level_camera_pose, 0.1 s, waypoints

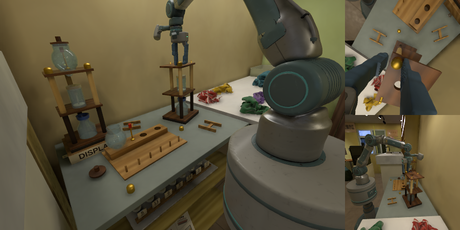R 21 95 908, -1 100 -2, -89 0 45, 35. Base. Camera 453, -2 41 91, 100 6 0
R505524477499600498411500545035 B500500500

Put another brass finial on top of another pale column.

R505517477 B501500500
